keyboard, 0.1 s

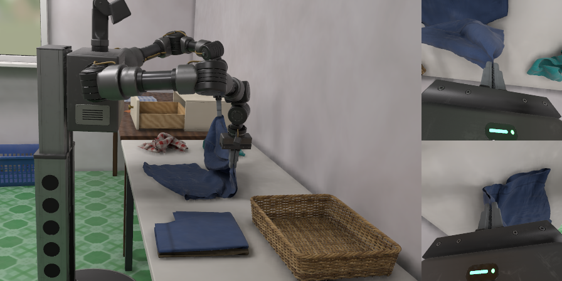R 115 526 1743, -3 99 16, -98 0 -22, 3. L 65 416 2155, 11 98 -18, 5 17 98, 3. Base. Camera 666, 1 24 97, 100 -6 0

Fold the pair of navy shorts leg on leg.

-
